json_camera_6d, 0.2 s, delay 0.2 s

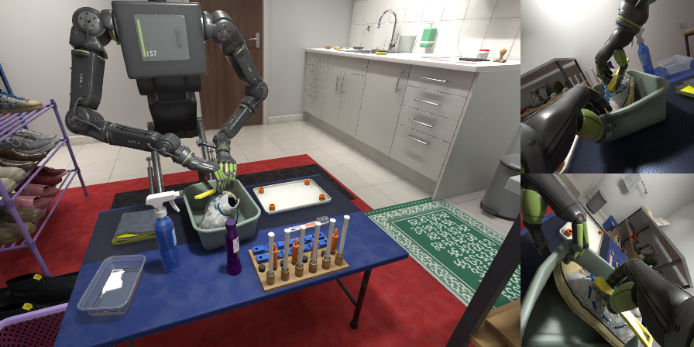R -163 58 959, 23 94 26, 96 -25 7, 13, tips 23 37 122, 15 67 126, 4 62 125, -13 57 121, -27 59 109. L -162 35 1081, -6 99 -12, -37 9 92, 24, tips 15 -29 124, 21 -67 125, 4 -68 125, -12 -70 121, -27 -82 110. Base. Camera 631, 0 -88 -47
{"right": {"position": [-0.163, 0.058, 0.959], "rotation": [-0.135, -0.235, 0.963, 0.965, -0.253, 0.074], "gripper": 0.013, "thumb": [0.023, 0.037, 0.122], "index": [0.015, 0.067, 0.126], "middle": [0.004, 0.062, 0.125], "ring": [-0.013, 0.057, 0.121], "little": [-0.027, 0.059, 0.109]}, "left": {"position": [-0.162, 0.035, 1.081], "rotation": [-0.926, -0.100, -0.365, -0.373, 0.089, 0.923], "gripper": 0.024, "thumb": [0.015, -0.029, 0.124], "index": [0.021, -0.067, 0.125], "middle": [0.004, -0.068, 0.125], "ring": [-0.012, -0.070, 0.121], "little": [-0.027, -0.082, 0.110]}, "base": [0.000, 0.000, 0.000]}

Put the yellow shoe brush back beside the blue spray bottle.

{"right": {"position": [-0.163, 0.060, 0.961], "rotation": [-0.135, -0.237, 0.962, 0.965, -0.251, 0.074], "gripper": 0.000, "thumb": [0.015, 0.072, 0.102], "index": [0.020, 0.037, 0.114], "middle": [0.005, 0.051, 0.120], "ring": [-0.011, 0.053, 0.120], "little": [-0.027, 0.059, 0.109]}, "left": {"position": [-0.162, 0.035, 1.080], "rotation": [-0.925, -0.101, -0.366, -0.375, 0.090, 0.923], "gripper": 0.037, "thumb": [0.015, -0.021, 0.124], "index": [0.021, -0.073, 0.125], "middle": [0.004, -0.073, 0.125], "ring": [-0.012, -0.073, 0.121], "little": [-0.027, -0.079, 0.109]}, "base": [0.000, 0.000, 0.000]}
